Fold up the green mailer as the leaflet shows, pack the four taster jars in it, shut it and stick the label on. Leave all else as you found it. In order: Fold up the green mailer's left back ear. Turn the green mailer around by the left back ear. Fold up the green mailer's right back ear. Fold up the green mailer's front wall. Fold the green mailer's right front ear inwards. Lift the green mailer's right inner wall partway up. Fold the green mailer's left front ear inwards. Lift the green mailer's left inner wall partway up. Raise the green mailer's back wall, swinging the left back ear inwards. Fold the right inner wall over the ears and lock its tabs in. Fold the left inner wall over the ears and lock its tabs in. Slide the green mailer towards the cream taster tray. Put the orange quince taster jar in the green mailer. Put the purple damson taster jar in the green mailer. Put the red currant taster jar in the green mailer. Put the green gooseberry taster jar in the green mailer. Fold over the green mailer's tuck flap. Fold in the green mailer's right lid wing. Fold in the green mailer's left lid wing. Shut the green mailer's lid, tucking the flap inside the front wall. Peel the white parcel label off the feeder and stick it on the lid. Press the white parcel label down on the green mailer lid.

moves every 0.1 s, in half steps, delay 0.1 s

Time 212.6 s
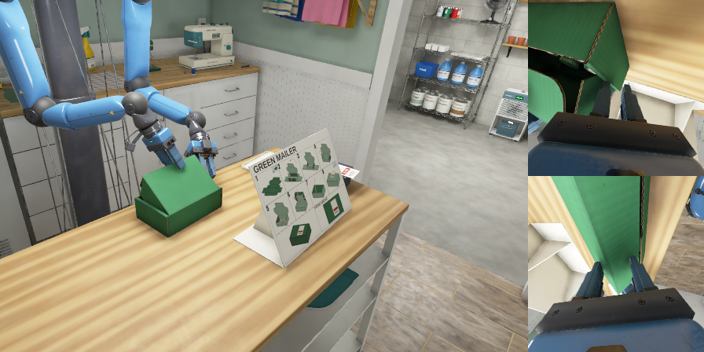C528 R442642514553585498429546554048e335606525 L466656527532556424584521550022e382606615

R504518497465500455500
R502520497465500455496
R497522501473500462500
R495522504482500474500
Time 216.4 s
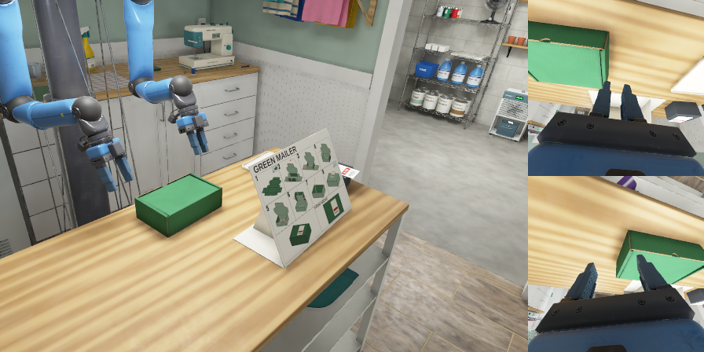C528 R406643482538590478534508594071e314607531 L458639539535588469567500575022e386607616

R461482446504548489500
R486494481
R499498497500504500500
hold
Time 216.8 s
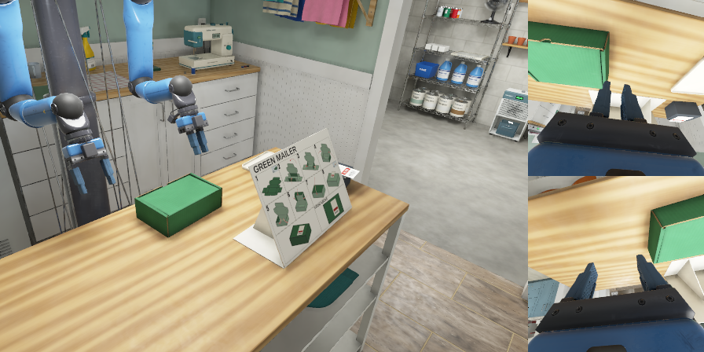C528 R397639470536588469566500575071e313607534 L458639539535588469567500575022e386607616

R500500500
hold
hold
hold
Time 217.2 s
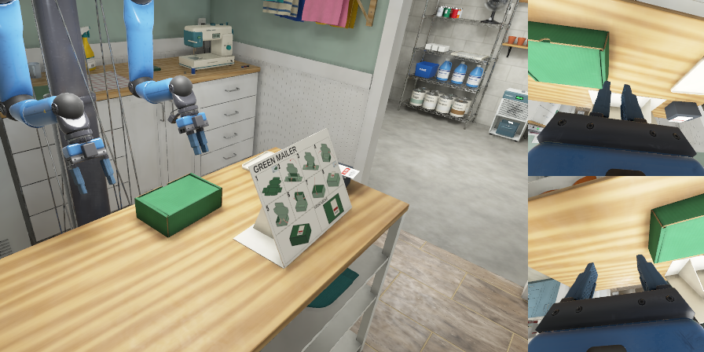C528 R397639470535588469567500574071e313607533 L458639539535588469567500575022e386607616

L498498499
hold
hold
hold
B500501500
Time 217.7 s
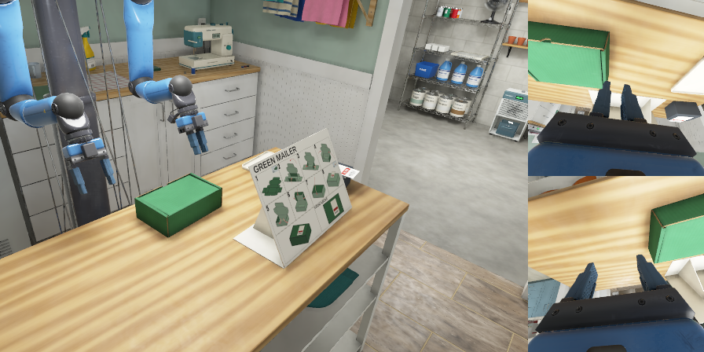C528 R397639470535588469567500574071e313607533 L458639539535588469567500575022e386607616

B500504500
B500509500
R501498503 L503500504 B501515500
B501519500
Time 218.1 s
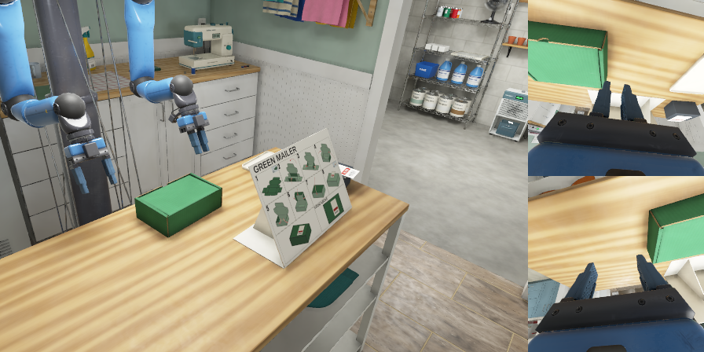C528 R398639472535588469567499574071e314607535 L459639541535588469566500575022e388607617

B501524500
B501528500
B501532500
R500500500 B501535500
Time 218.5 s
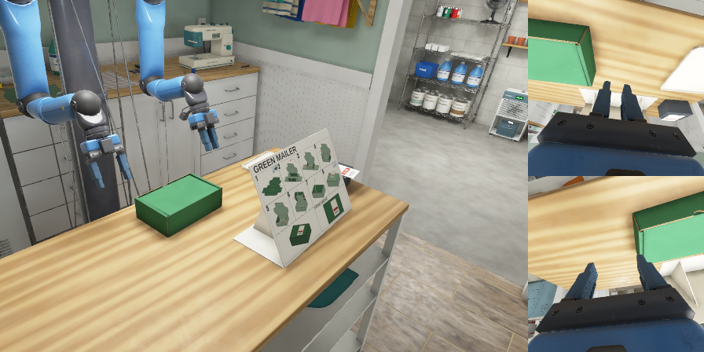C528 R406639480535588469567500574071e321607542 L468639549535588469566500575022e395607625

B502540500
B502543501
B502546501
B502549500
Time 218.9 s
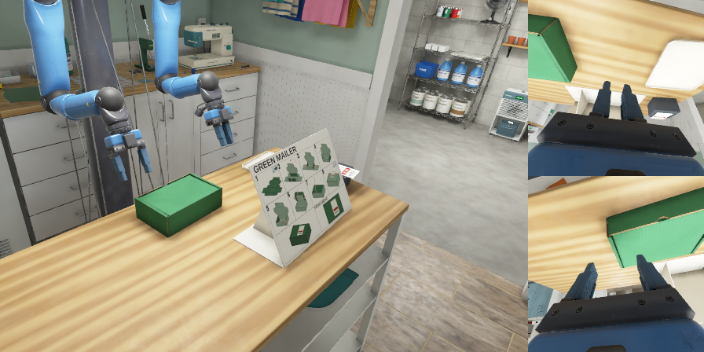C528 R419639493535588469567500574071e333607555 L480639562535588469566500575022e407607637

B502553500
B502555500
B502556500
B502558500
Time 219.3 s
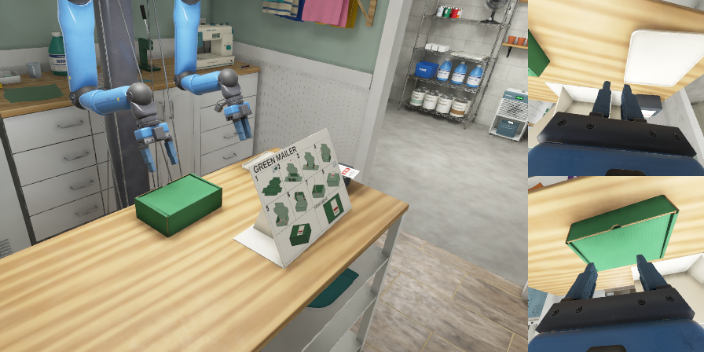C528 R436639510535588469567500574071e349607571 L497639579535588469566500575022e423607654

L500500500 B502560501
B502561500
B503561500
B503561500
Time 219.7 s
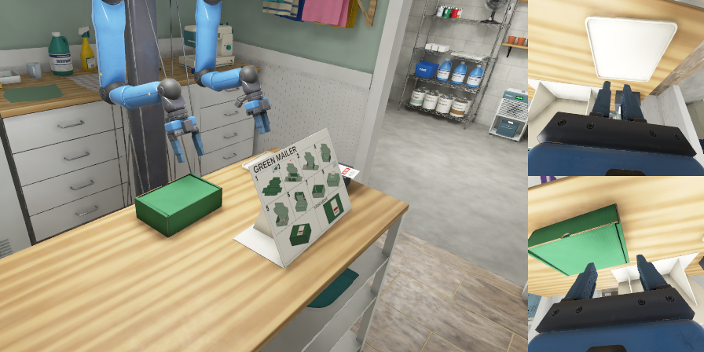C528 R454639530535588469567500574071e368607591 L516639599535588469566500575022e441607673

B502560501
B502560500
B502560500
B502558500
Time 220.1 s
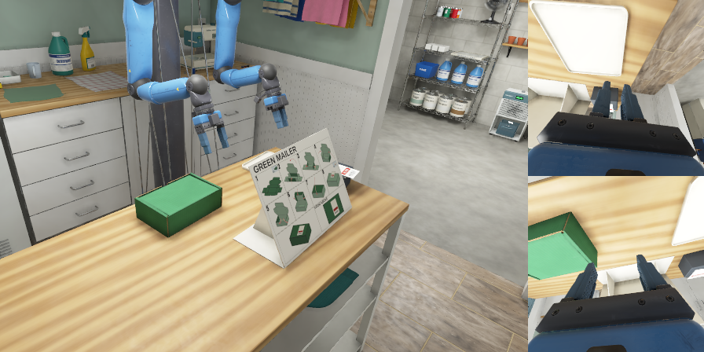C528 R473639549535588469567500574071e387607610 L535639618535588469566500575022e460607693

B502556501
B503554501
B502552500
B502549500
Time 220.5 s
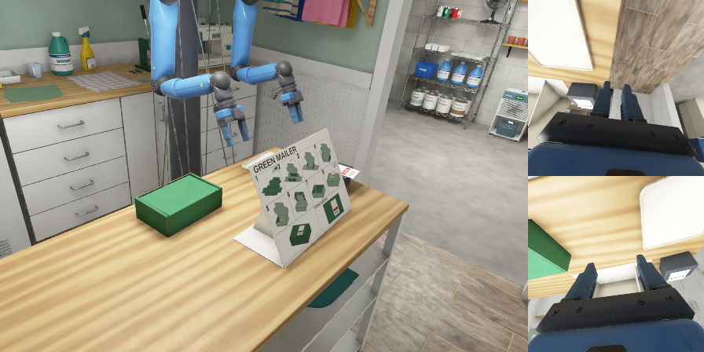C528 R491639568535588469567500575071e404607628 L552639637535588469566500575022e478607711

B502546500
B502543500
B501539500
B501535500
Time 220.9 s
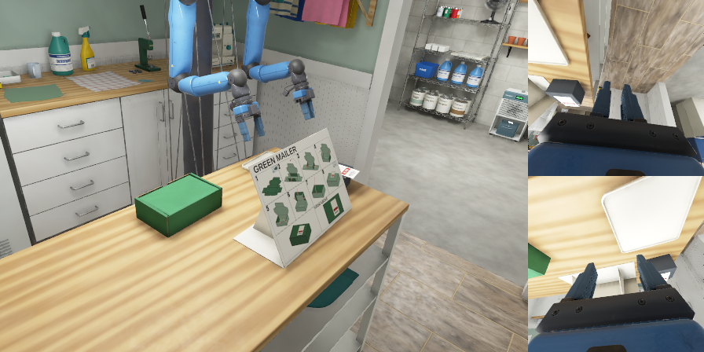C528 R505639582535588469567500575071e419607643 L566639651535588469566500575022e492607726

B501532500
B501528500
B501523500
B501518500
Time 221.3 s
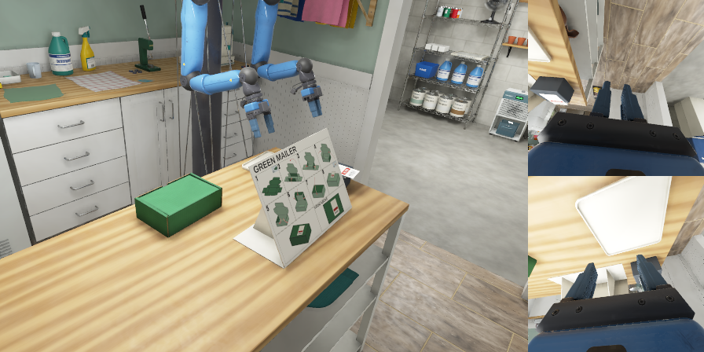C528 R514639592535588469567500575071e429607654 L575639661535588469566500575022e502607737

B501513500
B500509500
hold
B500502498
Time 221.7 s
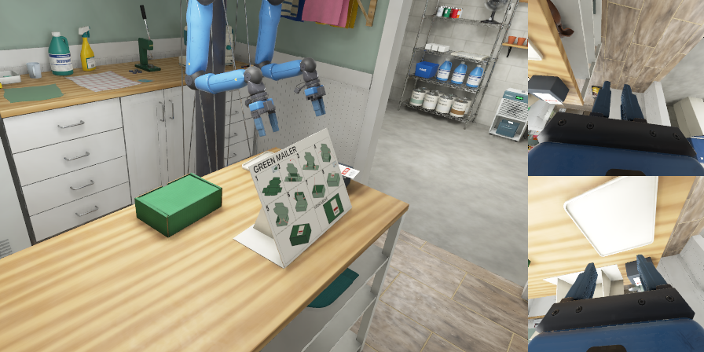C528 R518639596535588469567500575071e433607658 L579639665535588469566500575022e507607741

B500504493
B500509486
B500513479
B501517473
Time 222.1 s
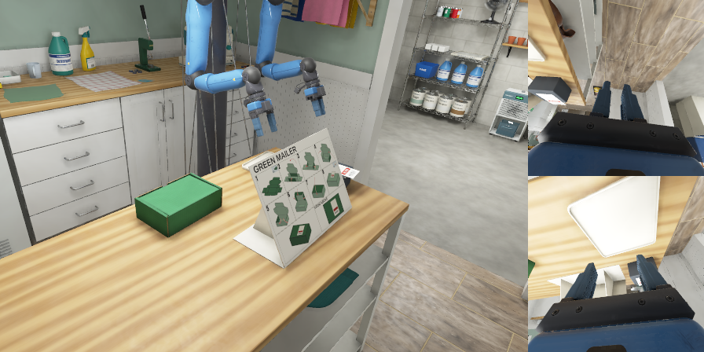C528 R515639595535588468569499573071e434607661 L579639663535588468568500573022e509607742

B501521467
B501524460
B501527454
B501530449
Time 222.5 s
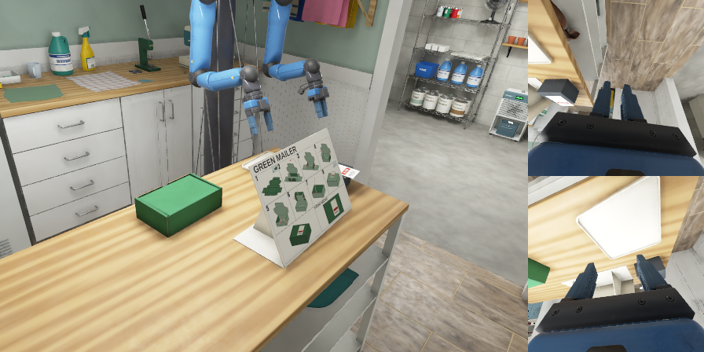C528 R510639598531588464576500564071e435607670 L581639658531588464576500565022e518607743

B502533444
B502535440
B502538435
B503541431
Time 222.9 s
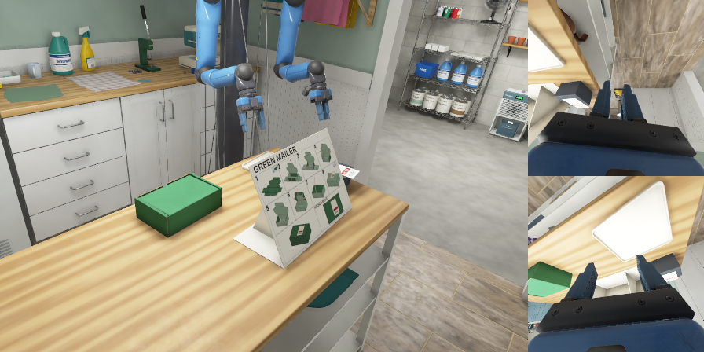C528 R501639601524588459587500550071e440607686 L581639648524588459586500550022e534607743

B503544428
B503545425
B503546422
B504547420
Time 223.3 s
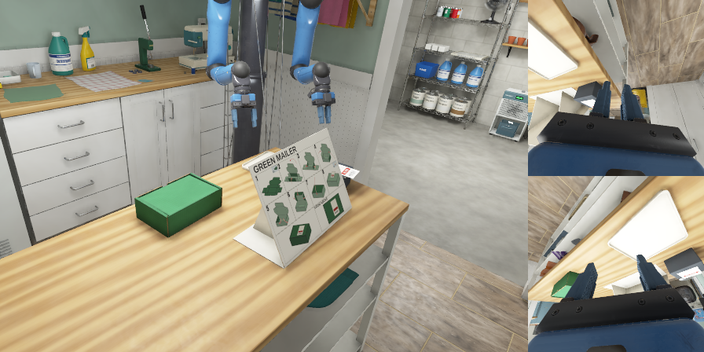C528 R491639609514588455596500529071e451607704 L580639636514588455596500529022e555607740

B504548419
B504548418
B504549417
B504549418
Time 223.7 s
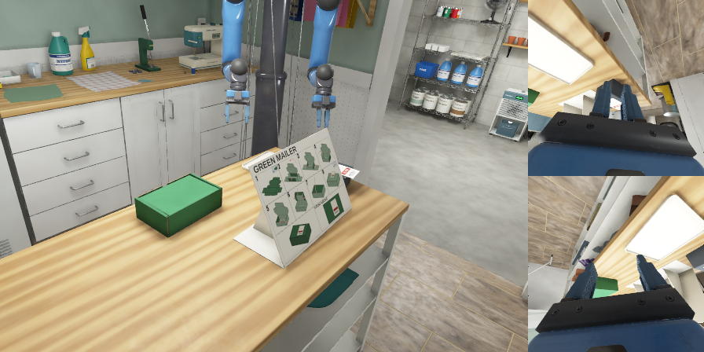C528 R482639619502588453600500504071e467607722 L575639623502588453600500504022e577607730

B504548419
B503547420
B503546421
B503545423
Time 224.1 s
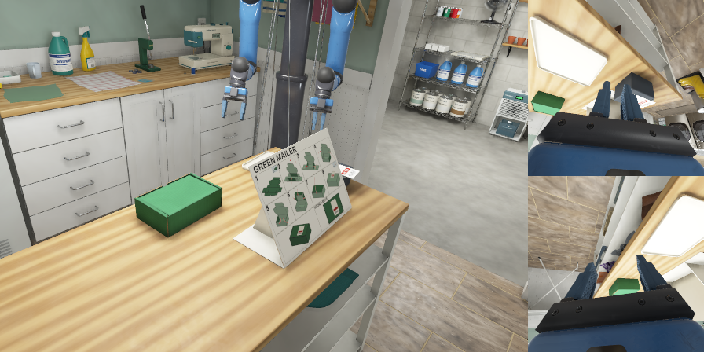C528 R476639631490588454598500479071e487607734 L567639612490588454598500479022e596607715

B503543427
B503541430
B503539434
B502537439
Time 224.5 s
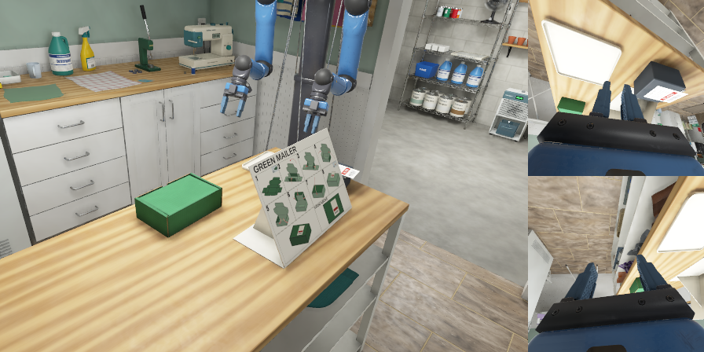C528 R474639643480588457590500457071e507607741 L558639604480588457591500458022e609607697

B501534443
B501531448
B501527453
B501524459
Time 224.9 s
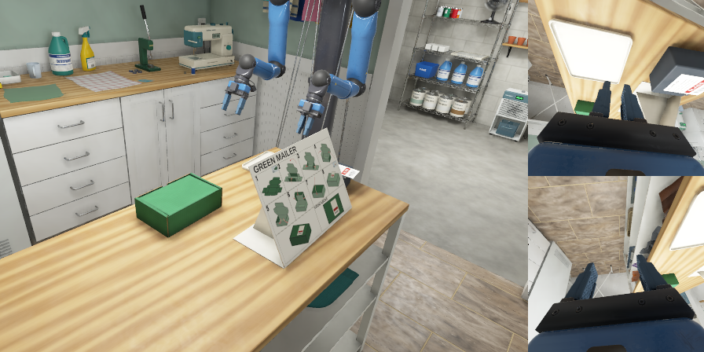C528 R474639652473588461582500443071e524607744 L550639600473588461582500443022e616607682

B501521465
B501517471
B500513478
B500509484
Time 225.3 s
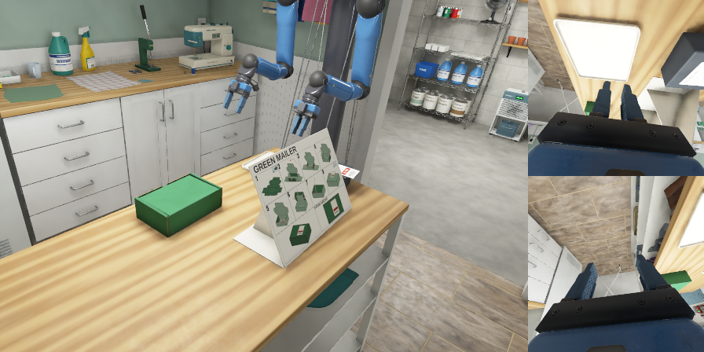C528 R474639658469588464576500434071e535607743 L544639597469588464576500435022e619607672

B500506491
hold
B500505500
B500511500
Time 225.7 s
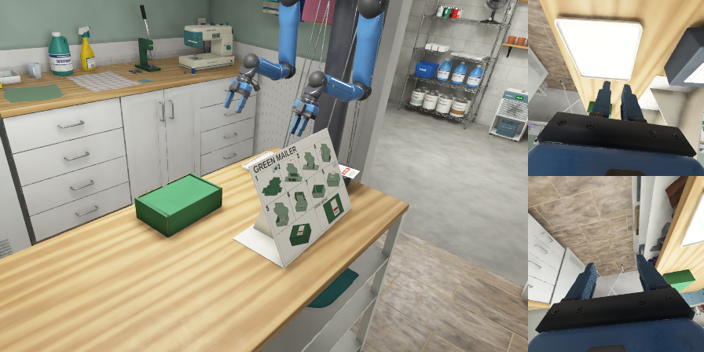C528 R474639659468588465574500433071e538607743 L543639597468588465574500433022e620607669

B500520500
B500527500
B500534500
B500540500
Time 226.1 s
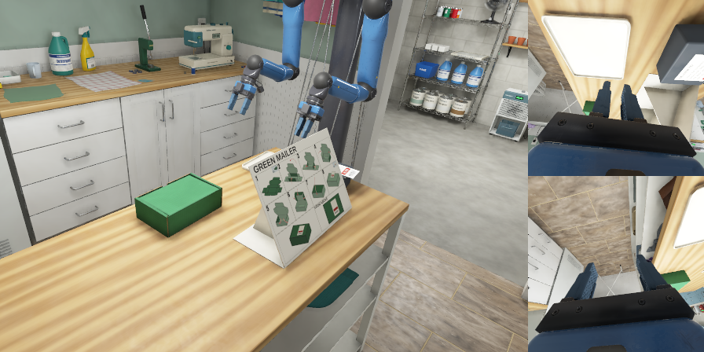C528 R481639653469588465574499433071e544607738 L550639591469588465574500433022e626607664

B500545500
B500548500
B500551500
B500554500
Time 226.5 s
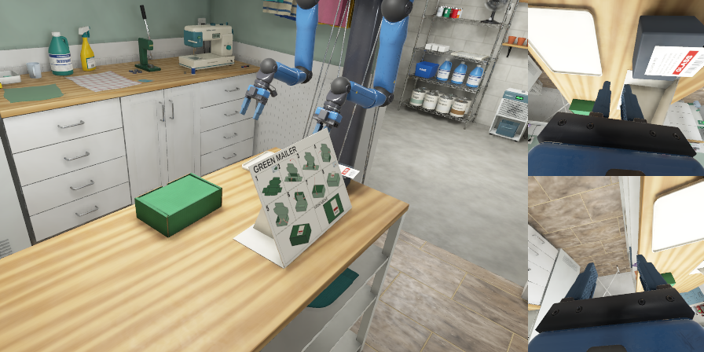C528 R496639639468588465574500433071e558607725 L565639577468588465574500433022e640607650

B500556500
B500557500
B501557500
B501555499
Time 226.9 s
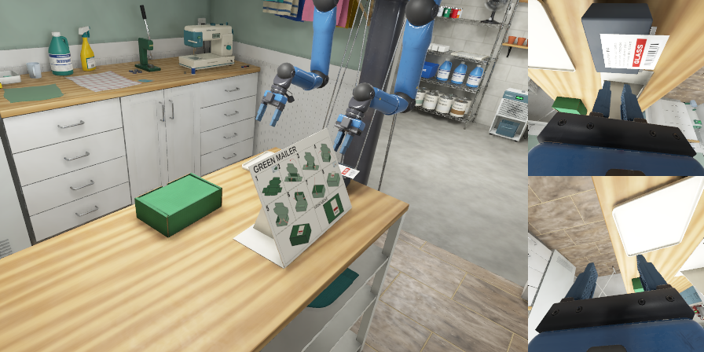C528 R515639622468588465574500433071e577607708 L584639560468588465574500433022e659607634

B500553499
B500549500
B500546500
B500541500
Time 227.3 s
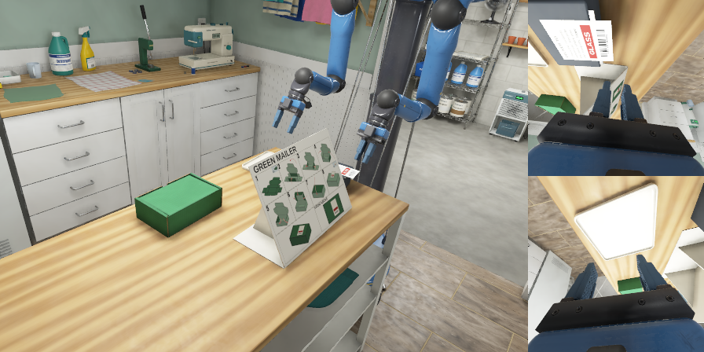C528 R532639606468588465574500433071e594607692 L601639544468588465574500433022e676607618

B500535500
B500529500
B500522500
B500515500
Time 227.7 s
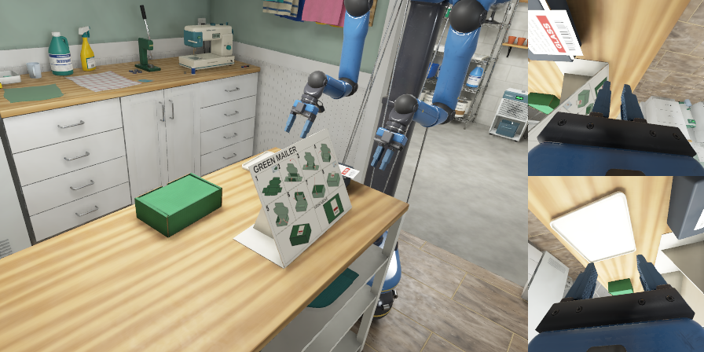C528 R544639596468588465574500433071e606607681 L612639534468588465574500433022e688607607

B500508500
hold
hold
hold
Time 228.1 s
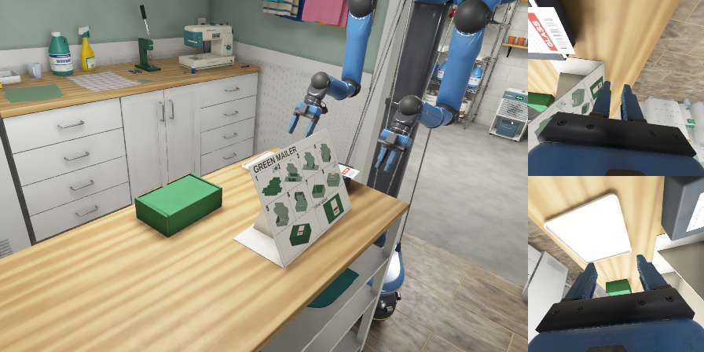C528 R546639594468588465574500433071e609607678 L614639532468588465574500433022e691607604

hold
hold
hold
L500500509520506513518
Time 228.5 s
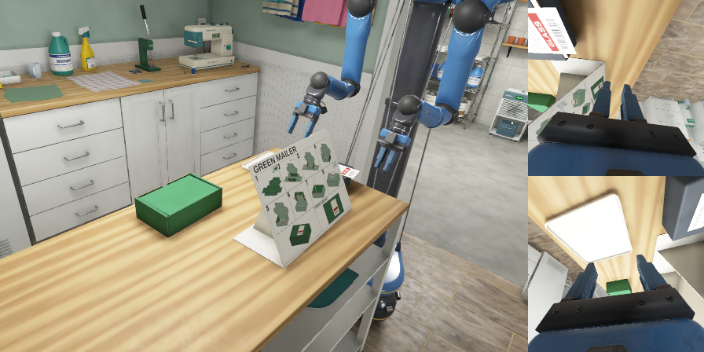C528 R545639595468588465574500433071e609607678 L614639533468588465574500433022e691607604

L496498519538512526500
L498494520545514530500
L497494521547514531500
L497496521546514528500
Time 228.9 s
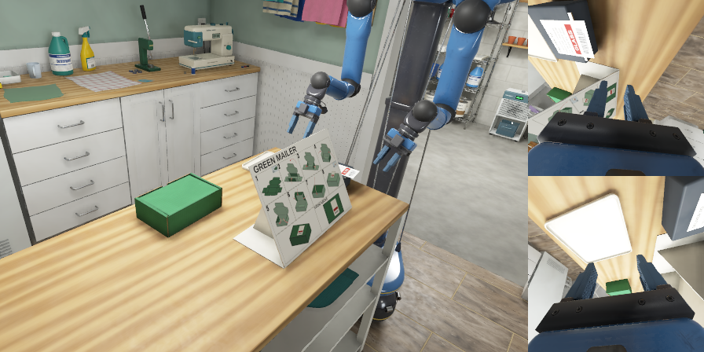C528 R545639595468588465574500433071e609607678 L614639536450586493566532432038e688607604

L497500521547514526500
L497502521549516527500
L497504521548516525500
L498508520549516523500
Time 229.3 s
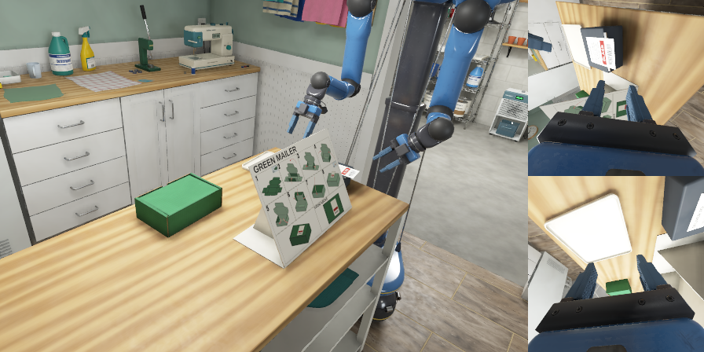C528 R545639594468588465574500433071e609607678 L613639541434570529547568444040e683607598

L498510520549518523500
L497514521547520522500
L497518521548520520500
L498522520547516519500
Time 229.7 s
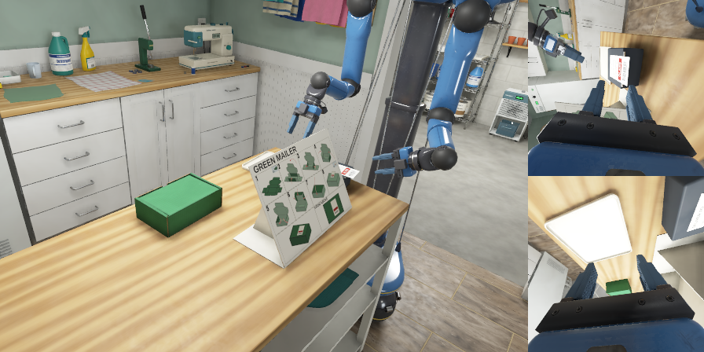C528 R545639594468588465574500433071e609607678 L613642545431541560527591468040e679607587

L499522518540512515500
L500514512523506508500
L501504507508502502500
hold
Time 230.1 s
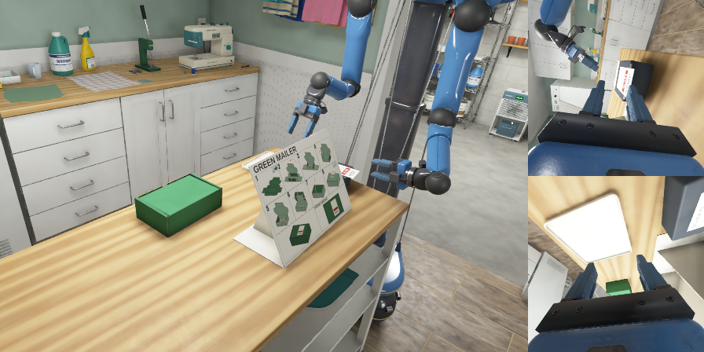C528 R545639594468588465574500433071e609607678 L612645548433518572516598490040e676605577

hold
hold
hold
R500496463510464499460 L487520507500502500486
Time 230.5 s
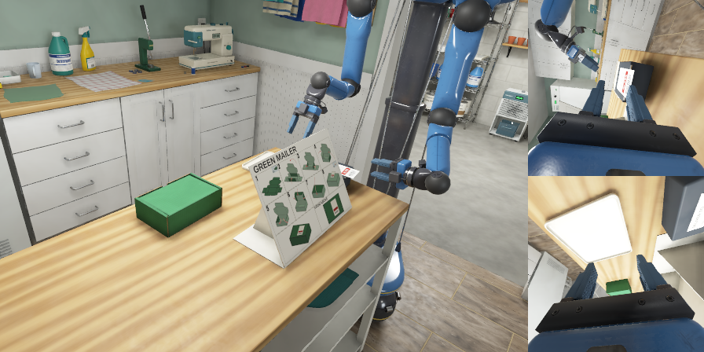C528 R545639595468588465574500433071e609607678 L612645549433518572516598490040e676605577

R501492429520428497460 L475540516502506501500
R500490415518416496460 L469546519504506500500
R498490414515414494500 L465544517503504499500
R499488417509414496500 L456534526500502500500
